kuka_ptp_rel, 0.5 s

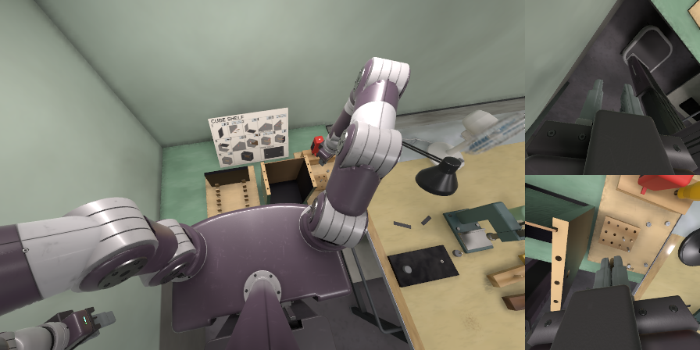R joints 29 46 24 102 -2 7 -55, 369 -361 1061, 2 -2 -100, 47 -88 2, 6. L joints 120 -1 22 131 0 27 -90, -63 401 1265, -1 1 -100, 49 -87 -1, 30. Torso joints 993. Base. Camera 0 -11 1846, 41 -7 -91, -18 -98 0

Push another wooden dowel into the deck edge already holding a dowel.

R: PTP_REL {A1 -11.69, A2 -19.78, A3 0.34, A4 17.82, A5 0.98, A6 1.94, A7 -4.10}
R: GRIP(0.0)
L: PTP_REL {A1 -0.04, A2 -0.04, A3 0.00, A4 0.03, A5 -0.01, A6 0.00, A7 0.05}
